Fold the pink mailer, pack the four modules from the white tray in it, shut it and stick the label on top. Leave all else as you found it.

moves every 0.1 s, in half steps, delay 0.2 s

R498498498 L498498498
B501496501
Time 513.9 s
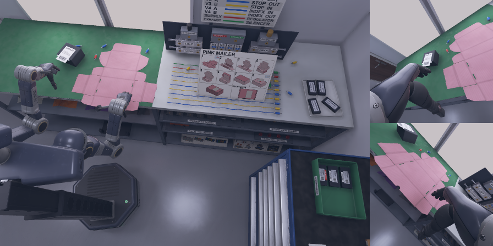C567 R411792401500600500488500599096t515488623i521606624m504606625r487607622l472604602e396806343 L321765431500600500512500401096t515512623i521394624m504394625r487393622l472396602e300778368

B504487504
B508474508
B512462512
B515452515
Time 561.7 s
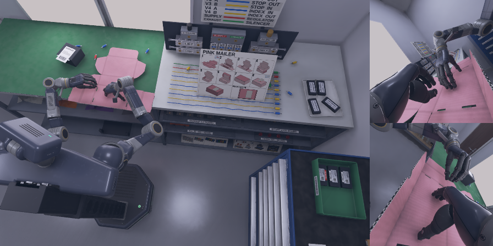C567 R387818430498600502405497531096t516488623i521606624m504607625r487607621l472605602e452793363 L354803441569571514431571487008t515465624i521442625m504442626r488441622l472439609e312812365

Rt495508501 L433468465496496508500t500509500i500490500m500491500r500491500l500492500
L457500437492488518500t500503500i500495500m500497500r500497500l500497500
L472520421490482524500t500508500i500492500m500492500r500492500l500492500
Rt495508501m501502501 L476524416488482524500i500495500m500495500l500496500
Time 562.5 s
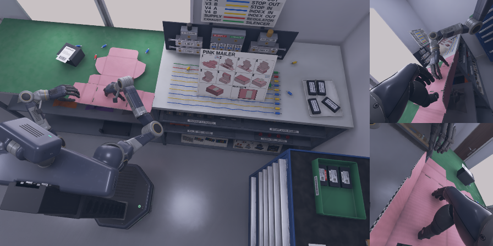C567 R387818430498600502405497531096t516489623i521606624m504608625r487607621l472605602e452793363 L333799416549586517421552468032t515477624i521429625m504429626r488429622l472427610e308818352

L474524422490482524500t500508500i500493500m500493500r500491500l500492500
Rm502501501 L477528428490484524500t500503500i500496500m500495500r500495500l500490500
L483536450490488520500t500509500i500492500m500493500r500492500
Rm502500501 L492546480492492512500t500514500i500486500m500487500r500487500l501492499
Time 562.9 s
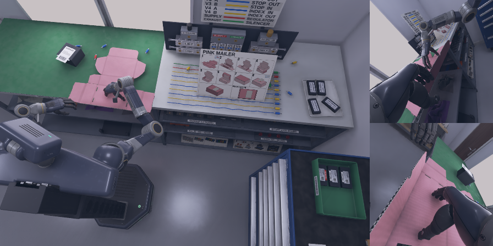C567 R387818430498600502405497531096t515488622i521606624m504607625r487607621l472605602e452793363 L327805398530594516418534453046t515483624i521422625m504422626r488422622l472420610e310823339

L500556508t500522500i500479500m500480500r500480500l501488496
L505560526t501523499i500478499m500478500r500479500l501487495
L497538538m500485499l500488495
Rm502500501 L483506544r500492499l499491496
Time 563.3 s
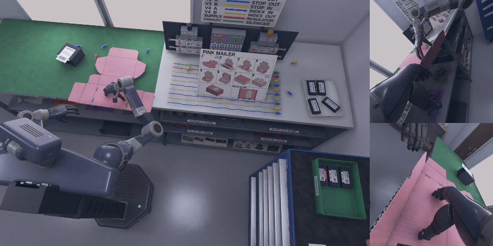C567 R387818430498600502405497531096t515488622i521606624m504607625r487607621l472605602e452793363 L326815395522597514419526448081t515501625i521404626m504405626r487404622l473407608e313824328

L483486548
L491480550
Rm502499502 L505480552
L513482550
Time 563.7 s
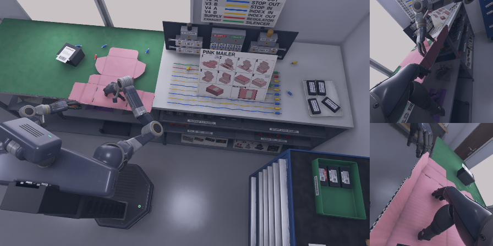C567 R387818430498600502405497531096t515488622i521606624m504607625r487607621l472605602e452793363 L324816404522597513419526448096t516512623i521395624m504394625r488393622l472396602e311824333

Rt495506501 L523486546
L531490541500496502500
L541492533498492506500
L548494523494488510500
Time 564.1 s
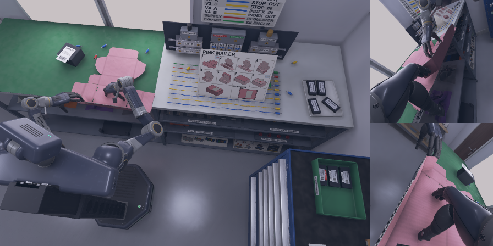C567 R386818430498600502405497531096t515487622i521606624m504607625r487607621l472605602e452793363 L327813414522597513418525448096t516512623i521395624m504395625r488393621l472395602e309822343

Rm502499502 L554496509490488514500m500498500
Rt495506501 L556498499486488516500m500499500
L552500487486486516500i501497499
L548500475488486516500i501497499
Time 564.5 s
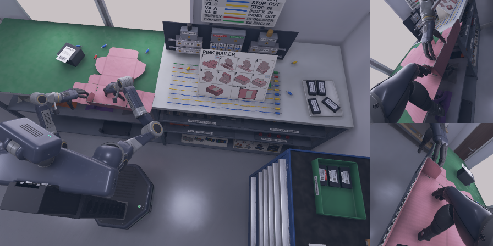C567 R386818430498600502405497531096t515487622i521606624m504607625r487607621l472605602e452793363 L338812418512599509421515440096t516512623i520396625m504393625r487393621l472395602e310820348

L541502465490488512500i501497499
L533508461492488508500
L519510472
Rt494506500 L506504488
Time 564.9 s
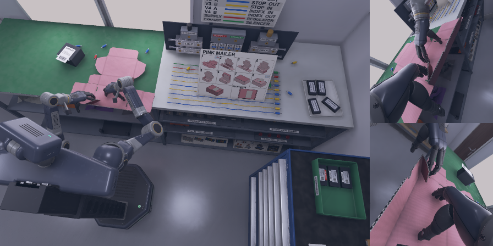C567 R386818430498600502405497531096t515487622i521606624m504607625r487607621l472605602e452793363 L347812412501600501427502432096t516512623i521393624m504393625r487393621l472395602e313820350

L498486508i501500500
L492466522
Rm502498502 L484442524i501501500
L476424520
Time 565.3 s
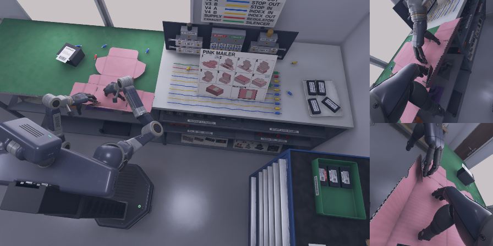C567 R387818430498600502405497531096t515488622i521606624m504607625r487607621l472605602e452793363 L349810410500600500428500430096t516512623i521393624m504393625r487393621l472395602e314820349

Rt495505501 L474428519500504498500i500501500e473458575
L476444518500508498500e447462559
L474468523502516496500e445472535
L478488524506524492500e454486513
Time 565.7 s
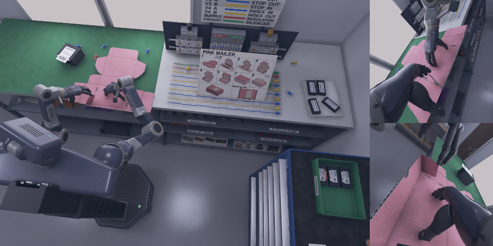C567 R387818430498600502405497531096t515488622i521606624m504607625r487607621l472605602e452793363 L345796414501600501427501432096t516512623i522394624m504393625r487393621l472395602e312813364

Rm502498502 L481500526506528490500e460492503
L481504528506530490500e462492501
L481504528506530490500e462490501
L483504528506528490500e462488503
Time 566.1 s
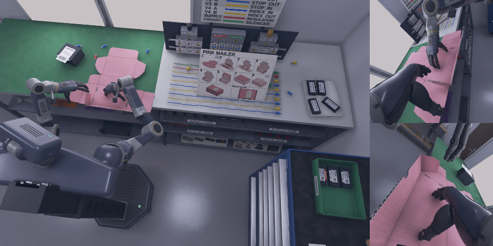C567 R386818430498600502405497531096t515487622i521606624m504606625r487607621l472605602e452793363 L341793420506600503416507446096t516512623i521394624m504393625r487393621l472395602e301808369

L486504520504520492500e474490503
hold
Rt496505500m502499502 L498500502
hold
